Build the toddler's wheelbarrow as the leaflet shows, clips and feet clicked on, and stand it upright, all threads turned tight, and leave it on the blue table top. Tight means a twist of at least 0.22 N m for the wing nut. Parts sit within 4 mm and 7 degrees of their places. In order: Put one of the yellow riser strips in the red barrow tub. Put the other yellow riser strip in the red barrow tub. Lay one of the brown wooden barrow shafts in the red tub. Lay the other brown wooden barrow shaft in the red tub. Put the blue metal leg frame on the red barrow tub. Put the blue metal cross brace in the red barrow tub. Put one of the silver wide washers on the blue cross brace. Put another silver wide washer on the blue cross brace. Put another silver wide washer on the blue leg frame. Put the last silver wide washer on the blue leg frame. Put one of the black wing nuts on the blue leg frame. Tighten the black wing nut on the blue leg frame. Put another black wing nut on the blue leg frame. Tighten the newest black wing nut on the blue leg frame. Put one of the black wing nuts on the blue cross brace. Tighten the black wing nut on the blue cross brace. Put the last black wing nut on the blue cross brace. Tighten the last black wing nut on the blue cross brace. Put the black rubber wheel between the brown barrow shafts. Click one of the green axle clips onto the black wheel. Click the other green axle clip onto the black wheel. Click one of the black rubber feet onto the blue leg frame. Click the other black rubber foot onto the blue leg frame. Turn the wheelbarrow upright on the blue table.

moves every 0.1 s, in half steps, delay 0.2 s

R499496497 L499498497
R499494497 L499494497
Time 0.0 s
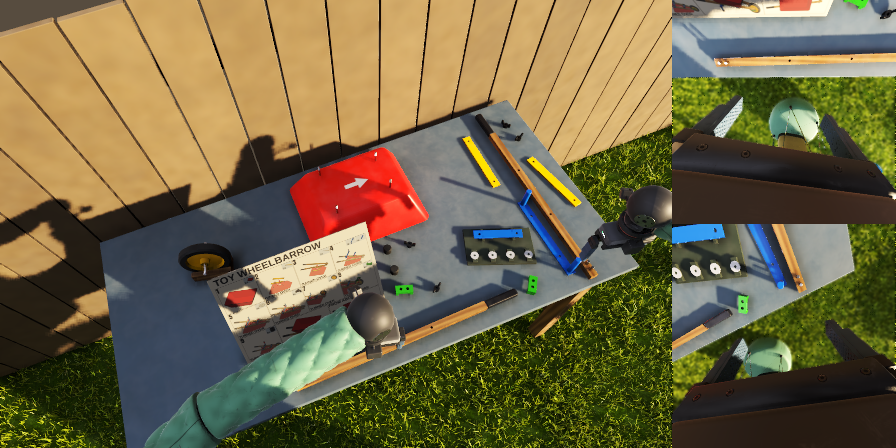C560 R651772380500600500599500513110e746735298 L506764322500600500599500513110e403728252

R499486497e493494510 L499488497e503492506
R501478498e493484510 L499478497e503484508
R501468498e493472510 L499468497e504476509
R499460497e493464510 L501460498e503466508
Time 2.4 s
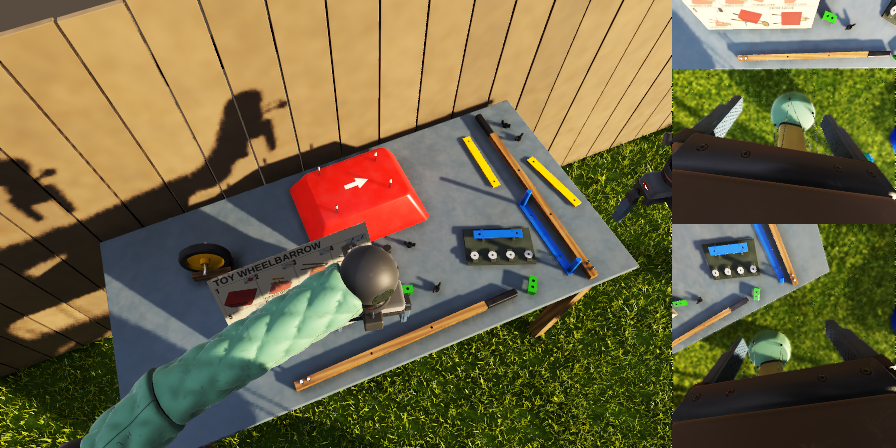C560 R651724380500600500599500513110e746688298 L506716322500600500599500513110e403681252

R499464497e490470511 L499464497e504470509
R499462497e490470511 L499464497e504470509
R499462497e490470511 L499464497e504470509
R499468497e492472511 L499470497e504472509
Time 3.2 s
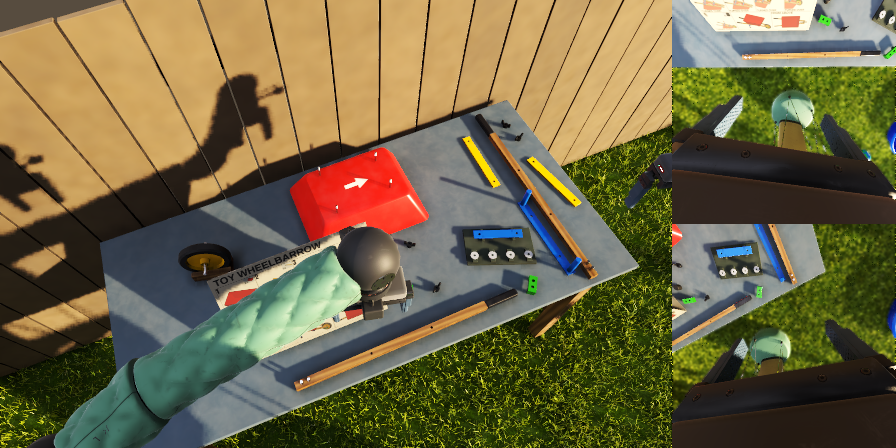C560 R651710380500600500599500513110e747673298 L506702322500600500599500513110e402666251

hold
hold
R500496496
B501500500
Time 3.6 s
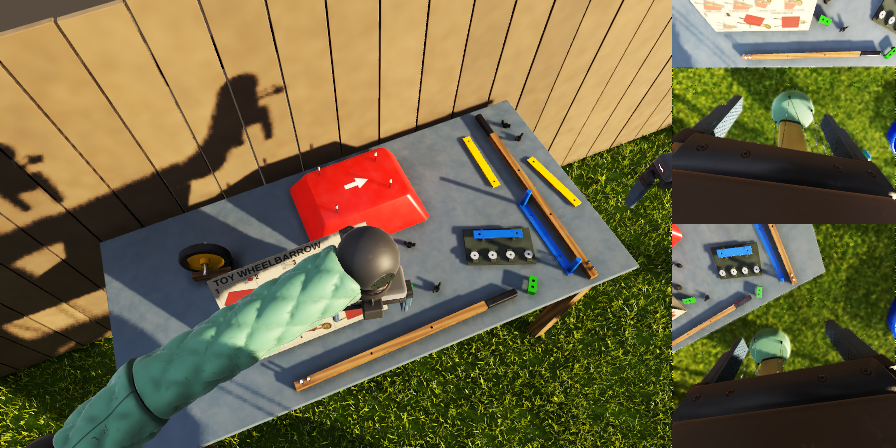C560 R651711380500600500599500513110e747673298 L506703322500600500599500513110e402666251

B503500501
B506499502
B509499503
B511499504
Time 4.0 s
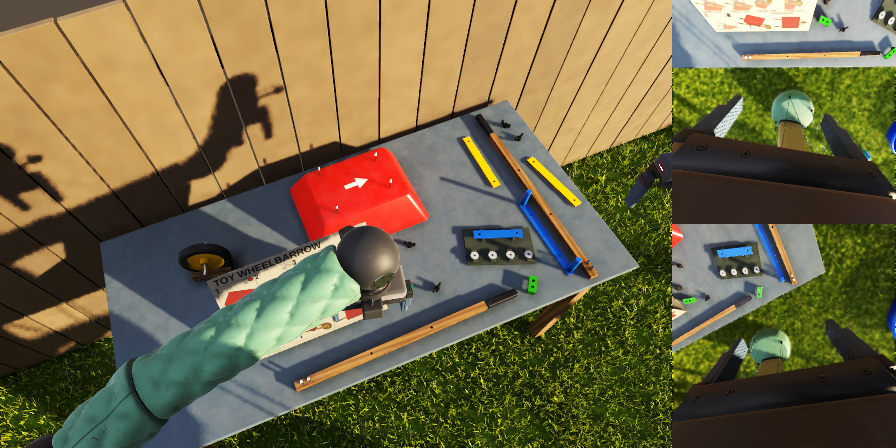C560 R651710381500600500599500513110e747673298 L505702322500600500599500513110e402666252

B514499505
B517499506
B519498507
B521498507
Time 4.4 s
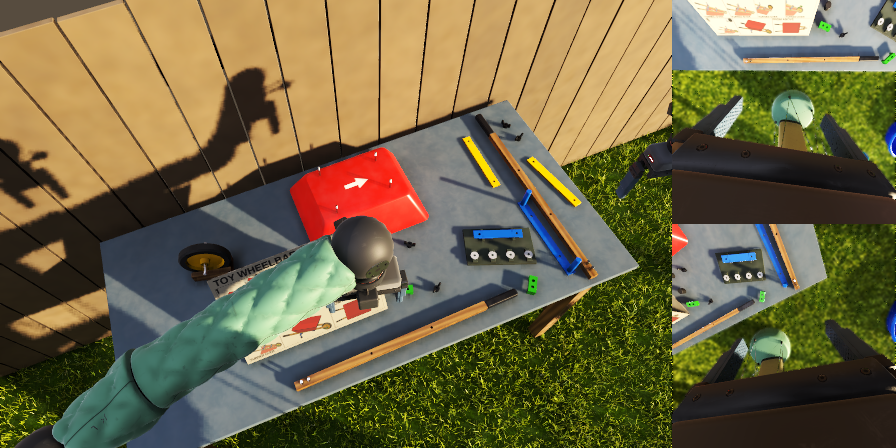C560 R648711387500600500599500515110e745673305 L503702327500600500599500515110e401666254

B524498508
L501498498 B526498509
B528498510
B530498510
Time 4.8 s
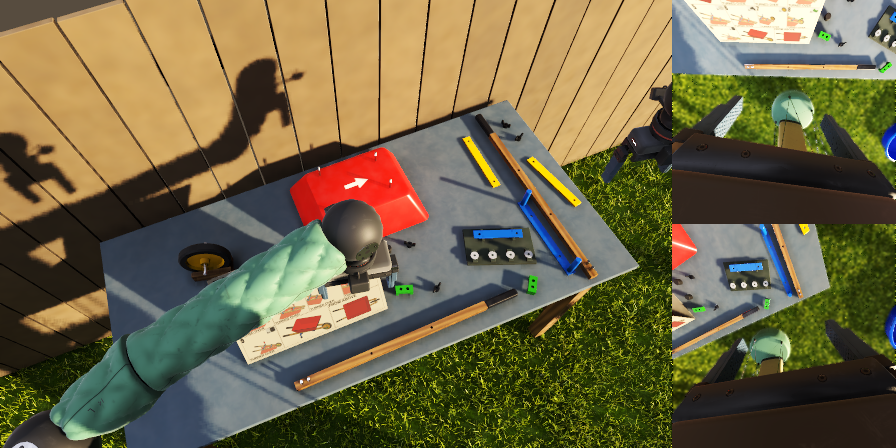C560 R643710397500600500599500517110e742673317 L500702334500600500599500517110e399666259

B531497510
B532497511
B534497512
B534497512
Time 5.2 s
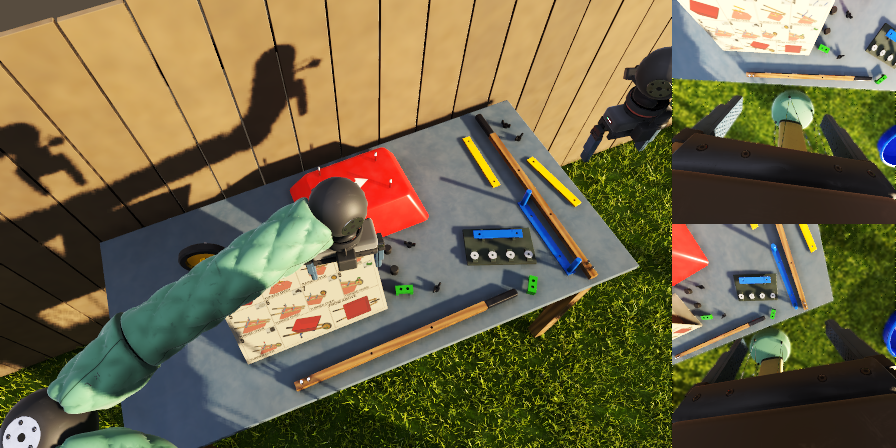C560 R636711412500600500598500520110e737673334 L494703344500600500598500520110e397666266

R499496497 B536497512
B535498512
B537497513
B537497513
